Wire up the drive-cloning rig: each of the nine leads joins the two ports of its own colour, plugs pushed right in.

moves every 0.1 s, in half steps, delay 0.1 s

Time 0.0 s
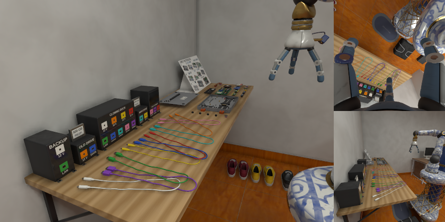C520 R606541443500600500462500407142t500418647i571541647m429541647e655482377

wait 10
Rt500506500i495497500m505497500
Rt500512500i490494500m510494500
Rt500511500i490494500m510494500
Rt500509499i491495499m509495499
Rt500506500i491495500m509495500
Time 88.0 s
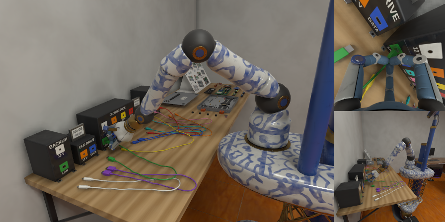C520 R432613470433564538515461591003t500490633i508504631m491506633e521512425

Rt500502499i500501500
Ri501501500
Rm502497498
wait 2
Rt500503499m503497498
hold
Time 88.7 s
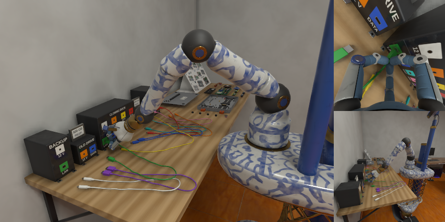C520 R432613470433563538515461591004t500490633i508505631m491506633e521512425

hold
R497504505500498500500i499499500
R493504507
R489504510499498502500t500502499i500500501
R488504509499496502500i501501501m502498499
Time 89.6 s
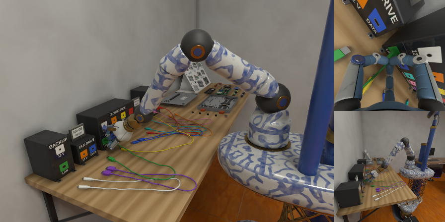C520 R430613471431563536512461591004t500489632i508504631m491506632e520512429

R483506513t500505498i498499499m505496497
R480506514m506496497
Ri498499499
R480506514
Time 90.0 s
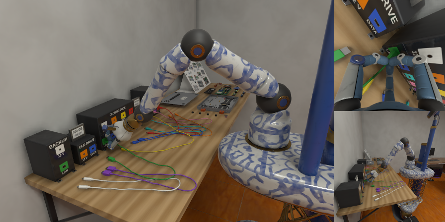C520 R430614471431564535511462592003t500489631i506504629m491506632e520512430

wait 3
R489506510t500504499i500500501m505496498
R497506505t500499500i504502502m501499499
R500506504t500495501i508505503m496502501
R500504504t500493501i509505503m494503501
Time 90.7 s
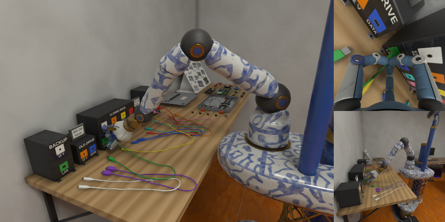C520 R430614471431563535512462592003t500489632i506504630m491506632e520511430

R501502503499500497500t500493501i509505503m493503501
R504496500499500495500t500496501i505503502m496502501
R511486497496500491500t500499500
R518480494493500489500i500500501
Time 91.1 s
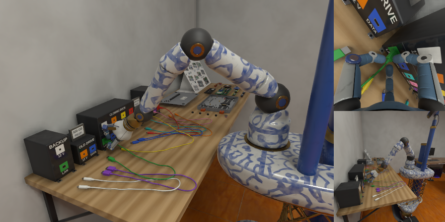C520 R431613471432565535511462592019t500482632i515509632m485509632e520510430

R520478494493500489500i499500500
R523480493495500490500
R528482489497500493500
R534482490499498495500i499499499m501499499
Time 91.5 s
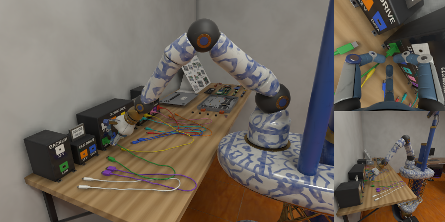C520 R435608468437571532508465594019t500482632i515509633m485509633e526504430

R541472502499492490500t500501500m501499500
R544464515499486486500
R544468532500480481500
R540478546499476478500
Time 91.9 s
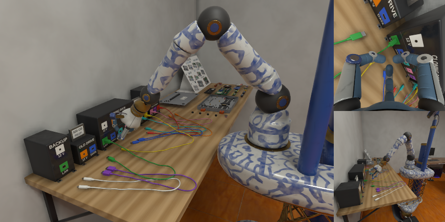C520 R444601467440575528500466594018t500483632i515508632m486508633e534495433

R540490553497472477500
R541496556497470477500
R541500556498468480500
R542504554497468482500
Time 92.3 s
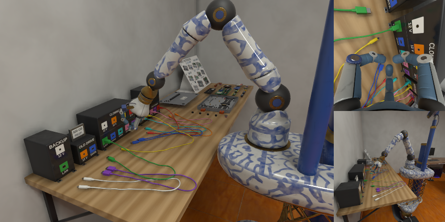C520 R454597477449584516476467592017t500483632i515508632m486508633e542489452

R542506554496468484500
R540512550496468484500
R537526546495466485500
R534538544494466487500
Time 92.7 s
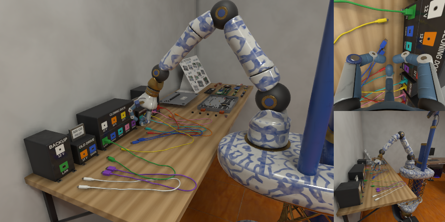C520 R463598487457590504451473583017t500483632i515508632m486508633e549490468

R530550539495468490500
R522554532496472491500
R516544524497480493500
R509528515498488496500
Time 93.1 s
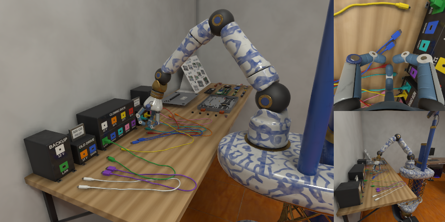C520 R470608494466594491430481569017t500483632i515508632m486508633e550497482

R505514508498494499500
hold
hold
hold
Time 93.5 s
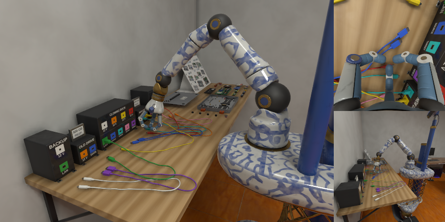C520 R472611496467594488426482565017t500483632i515508632m486508633e549499486

hold
R491514499
R483528494
R477536491498502499500
R478538489
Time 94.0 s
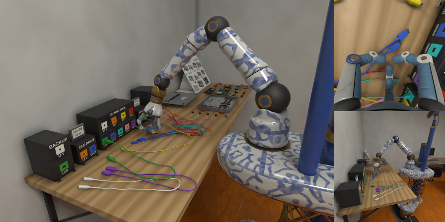C520 R469615495468594488426483565017t500483632i515508632m486508633e547501486

R482532491499502502500
R487522494
R493512500
hold
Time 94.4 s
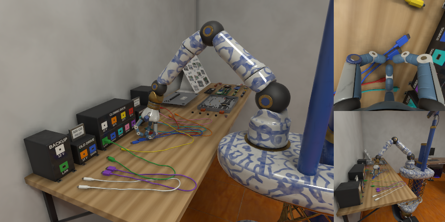C520 R466620492467594488427483566017t500483632i515508632m486508633e543505487

hold
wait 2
R496508502
R494514506502502501500
R493512512502508501500
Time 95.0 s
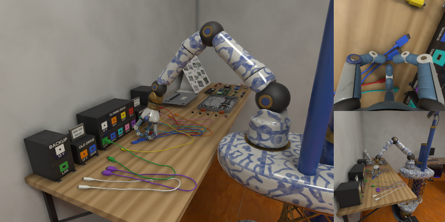C520 R466621492467594488427483566017t500483632i515508632m486508633e542506487

R492506516500510500500
R495506511500508500500
R498510503
hold
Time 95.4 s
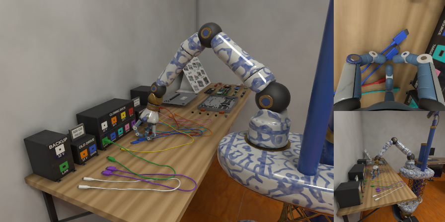C520 R465622495466594491431482570017t500483632i515508632m486508633e541507487

R500506500
Rt500502501i498499501m503499500
Rt500504501i496498501m504497500
Ri496498500m505497500
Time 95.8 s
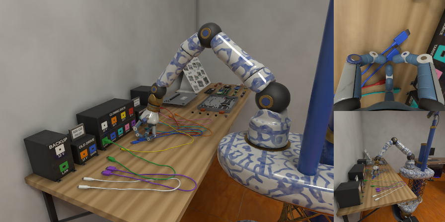C520 R465623494466594491431482571016t500484632i514508632m486508633e541507486

Rt500504500i495497500
Rt500502498i497498498m503499498
Rt500504497i494497496m505497496
Rt500505497i495497496m505497496
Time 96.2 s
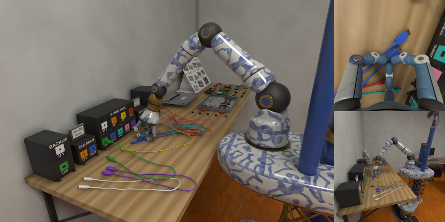C520 R465622494466594491431482570008t500487633i510506632m491505633e541506486

R498500503
R500494504
R500488504i498499500
R498482503
